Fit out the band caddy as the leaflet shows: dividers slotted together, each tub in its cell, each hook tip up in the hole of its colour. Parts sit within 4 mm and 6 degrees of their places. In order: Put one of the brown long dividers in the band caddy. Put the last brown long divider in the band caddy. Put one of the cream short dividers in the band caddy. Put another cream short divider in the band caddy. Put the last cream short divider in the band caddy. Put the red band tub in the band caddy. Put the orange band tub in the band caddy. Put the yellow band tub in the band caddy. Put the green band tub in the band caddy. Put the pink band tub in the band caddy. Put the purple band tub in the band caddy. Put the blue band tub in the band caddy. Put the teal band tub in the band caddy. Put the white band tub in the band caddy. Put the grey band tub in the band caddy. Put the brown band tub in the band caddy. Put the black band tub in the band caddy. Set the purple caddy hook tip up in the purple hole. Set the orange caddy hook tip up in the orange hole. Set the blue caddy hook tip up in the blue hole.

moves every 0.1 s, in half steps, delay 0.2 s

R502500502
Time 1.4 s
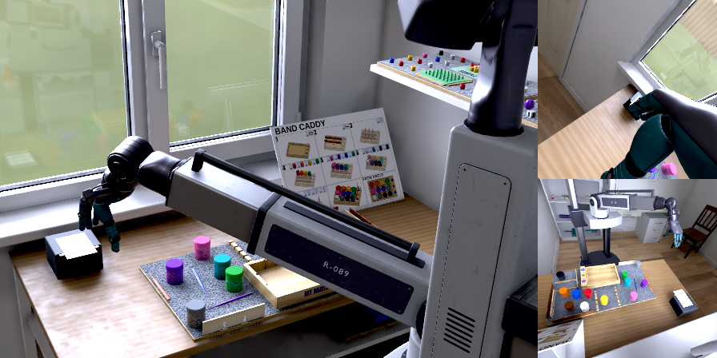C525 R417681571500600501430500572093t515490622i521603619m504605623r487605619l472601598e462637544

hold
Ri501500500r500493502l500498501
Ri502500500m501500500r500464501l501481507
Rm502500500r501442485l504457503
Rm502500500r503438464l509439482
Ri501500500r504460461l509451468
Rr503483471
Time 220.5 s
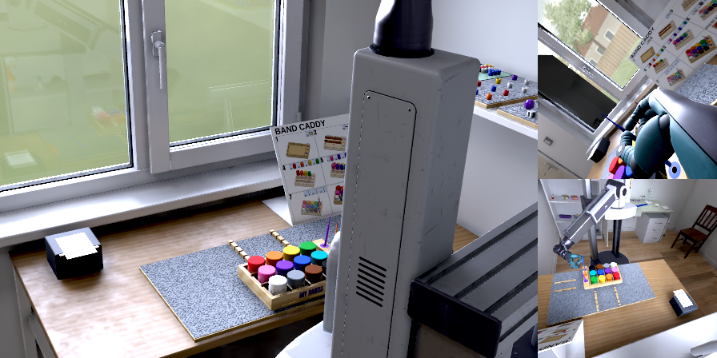C525 R554713640402494480480497598000t518538604i519554603m506534579r492530571l483531564e598710603

R498510500
R498512500
hold
hold
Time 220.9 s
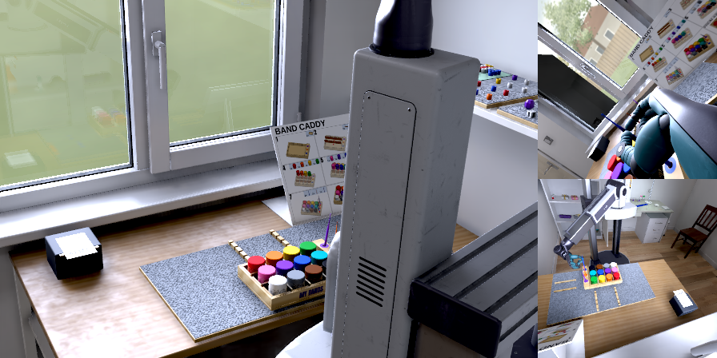C525 R554716640402493480480497598000t518538604i519554603m506534579r492530571l483531564e599712602

hold
R498520502
R498538502500500502500
R498538500
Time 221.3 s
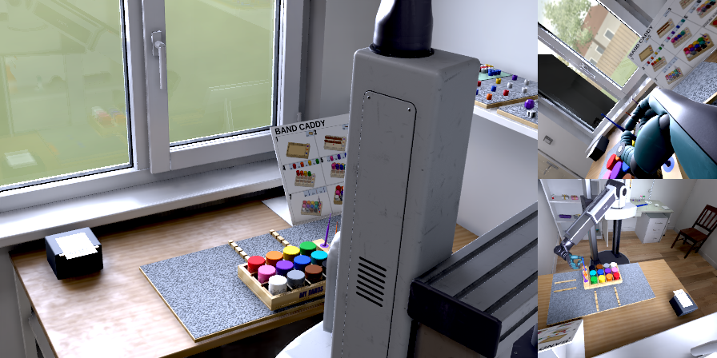C525 R554716640402494479480497598000t518538604i519554603m506534579r492530571l483531564e599712602

R498528500
R498518500
R498512502
hold
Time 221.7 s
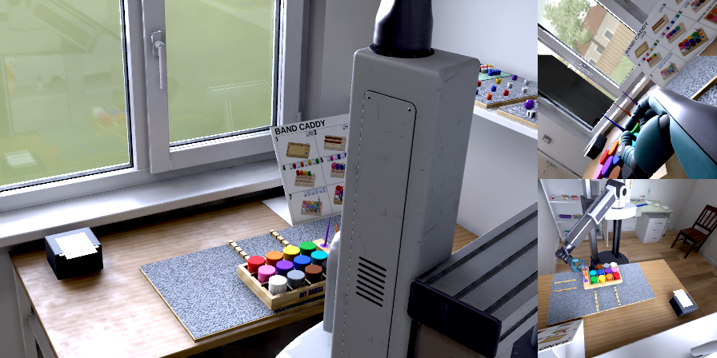C525 R554724640402492479480497598000t517538604i519554603m506534579r492530571l483531564e599719603

R498504500t501502499r500500499
R498502500t500501500i500499500
Rt500499500i500501500r499500500
Rr499500500
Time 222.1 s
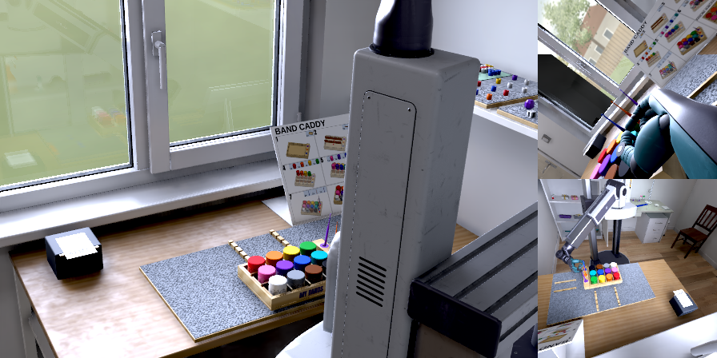C525 R554725640402493479480497598000t518538604i519554603m506534579r492530571l483531564e599721603

Rt500498500r500500499
Rt500496500i499505501m500501503r500500502l500500502
Rt500493501i499508502m500501505r500501503
Rt500493501i499509502m500501506r500500504l500500502
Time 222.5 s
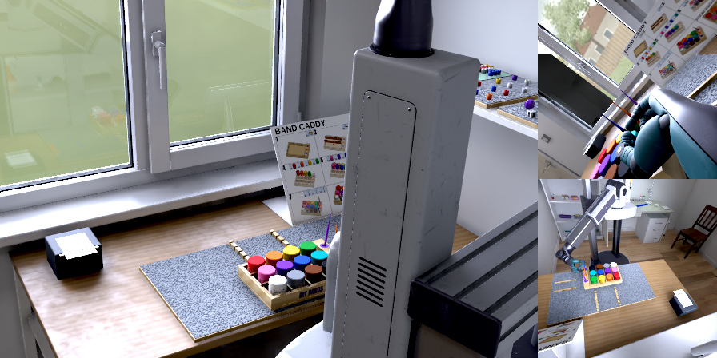C525 R554725640402493479480497598000t518537604i520555603m506534579r492530571l483531564e599721603

Rt500496500i499506501m500501505r500501503l500501502
Rt500499499r500501503l500501502
Rt500501499m500501502l500501505
hold
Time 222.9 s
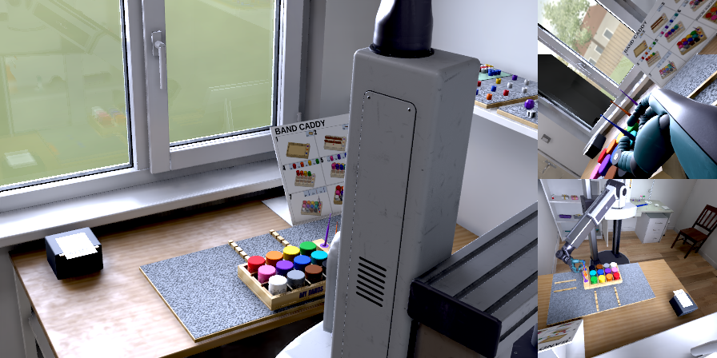C525 R554725640402493479480497598004t518530605i518564605m506535585r492530575l482531566e599721603

hold
Rr499500500
R504500503
R514500504
